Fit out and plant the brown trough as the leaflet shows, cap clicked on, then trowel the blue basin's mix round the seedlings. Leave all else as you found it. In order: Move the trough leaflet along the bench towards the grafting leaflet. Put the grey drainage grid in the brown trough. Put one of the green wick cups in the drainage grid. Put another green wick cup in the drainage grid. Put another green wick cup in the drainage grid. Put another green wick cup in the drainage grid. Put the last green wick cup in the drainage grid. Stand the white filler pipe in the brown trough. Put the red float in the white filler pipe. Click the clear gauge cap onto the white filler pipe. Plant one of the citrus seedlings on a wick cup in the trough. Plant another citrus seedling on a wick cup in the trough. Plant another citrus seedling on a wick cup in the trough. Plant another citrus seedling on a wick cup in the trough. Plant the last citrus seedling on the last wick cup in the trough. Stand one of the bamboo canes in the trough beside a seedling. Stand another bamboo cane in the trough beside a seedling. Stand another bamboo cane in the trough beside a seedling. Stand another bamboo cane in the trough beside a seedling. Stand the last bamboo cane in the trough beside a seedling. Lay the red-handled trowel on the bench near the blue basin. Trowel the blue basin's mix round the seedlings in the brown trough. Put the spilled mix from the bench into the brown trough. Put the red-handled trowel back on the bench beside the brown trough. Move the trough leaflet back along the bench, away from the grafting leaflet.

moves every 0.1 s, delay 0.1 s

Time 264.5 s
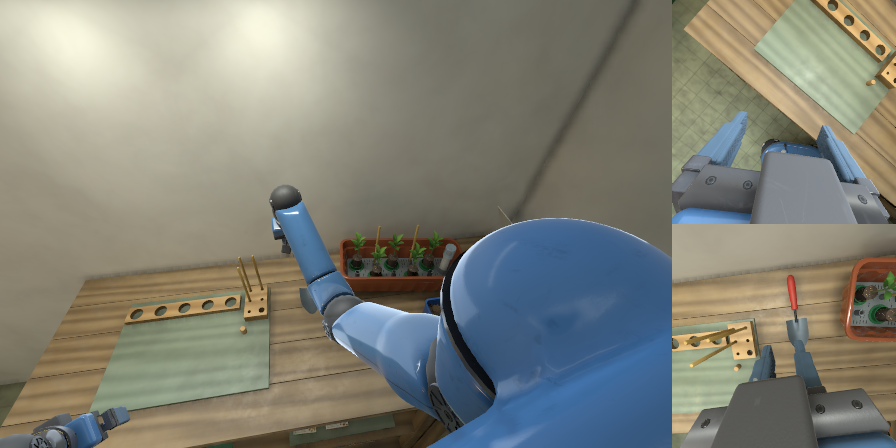C543 R461665407494596526597499525028e502632326 L385660284474591533579500562094e442654215

R453504482500482501500
R452506481500482501500
R453507482500482500500
R454510483500482500500
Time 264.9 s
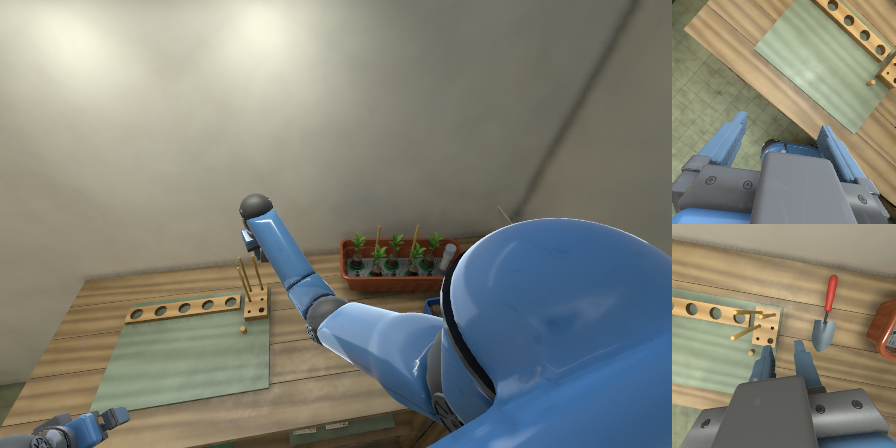C543 R440667399487597522586500551028e494630324 L385660284474591533579500562094e442654215

R458512485500484501500
R475508491500491501500
R492502497
hold
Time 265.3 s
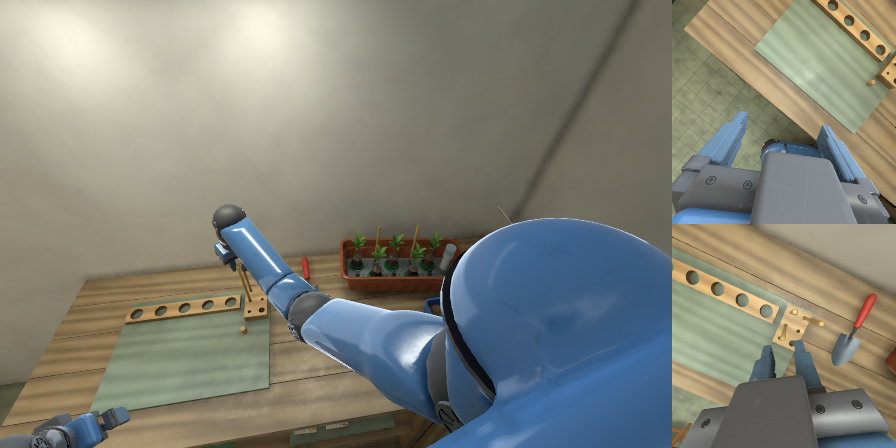C543 R423672393483597519573500569028e487625324 L385660284474591533579500562094e442654215

R502499500500500500500
R501501500
R499511503
R498520505
